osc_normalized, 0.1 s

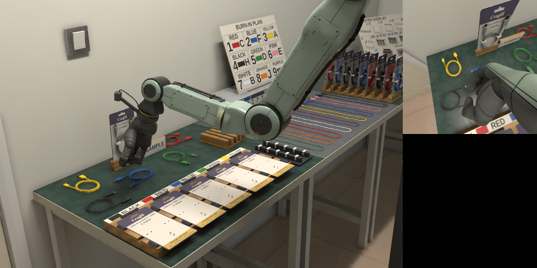R 709 97 81, 4 67 -74, 54 -64 -55, 8, tips 22 37 129, 24 76 131, 8 52 89, -13 49 79. Base. Camera -150 1061 679, 48 -80 -37, -87 -50 -4

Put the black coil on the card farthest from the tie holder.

[0.028, 0.027, -0.012, -0.086, -0.041, 0.081, 0.87, 0.000, 0.000, 0.000, 0.000, 0.000, 0.000, 0.000, 0.000, 0.000, 0.000, 0.000, 0.000, 0.000, 0.000, 0.000]
